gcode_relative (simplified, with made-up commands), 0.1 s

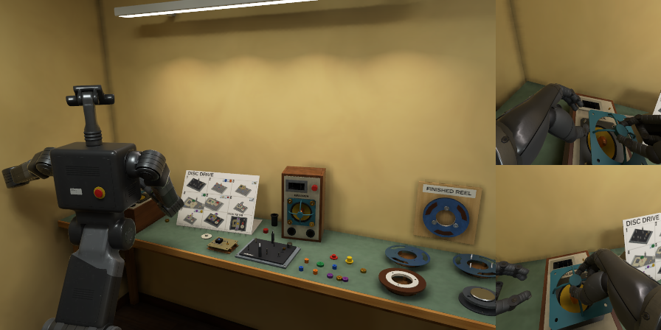R 456 96 226, 42 49 -77, 77 -64 2, 12, tips 15 28 124, 15 66 125, 7 45 63, -10 43 56, -22 42 51. L 488 204 241, 13 -76 -64, -98 -18 1, 36, tips 15 -21 124, 24 -72 125, 6 -72 125, -10 -40 66, -21 -39 59. Base. Camera -1314 -908 836, 94 21 -26, 21 -98 -2

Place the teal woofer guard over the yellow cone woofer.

T1 G91 G1 X0.3 Y1.5 Z-9.0 A0.0 B0.0 C0.0 S0.0
T2 G91 G1 X0.2 Y-0.3 Z0.0 A0.0 B0.0 C0.0 S36.2
